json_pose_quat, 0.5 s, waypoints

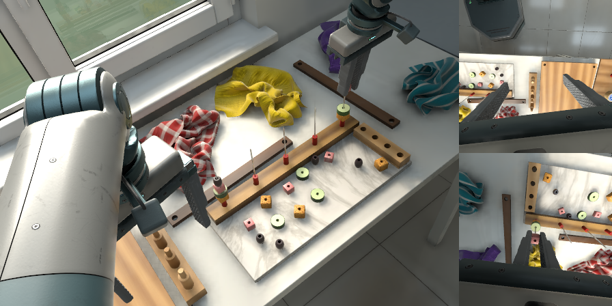R 579 -195 165, 15 -3 -99, 19 98 0, 18. L 507 348 302, 0 0 -100, 0 100 0, 128. Camera 219 409 780, 54 -38 -76, -70 -69 -15
{"right": {"position": [0.579, -0.195, 0.165], "rotation": [0.076, 0.095, 0.993, -0.008], "gripper": 0.018}, "left": {"position": [0.507, 0.348, 0.302], "rotation": [0.000, 0.001, -1.000, 0.000], "gripper": 0.128}}

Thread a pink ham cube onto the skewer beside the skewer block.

{"right": {"position": [0.579, -0.195, 0.111], "rotation": [0.077, 0.095, 0.993, -0.008], "gripper": 0.016}}
